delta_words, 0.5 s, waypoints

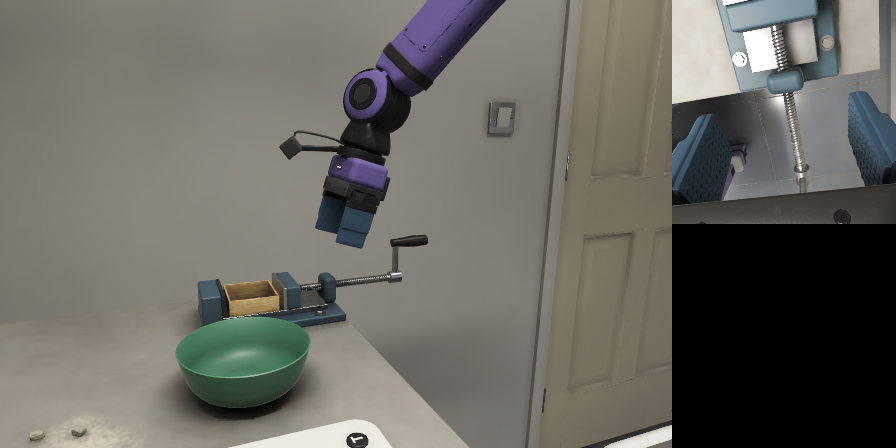R 5 149 662, -28 95 -10, -34 0 94, 81. Camera 1176, 0 21 98, 100 0 0

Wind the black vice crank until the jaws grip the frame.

R right 92 down 11 away 34 tipnear 5 tipleft 12
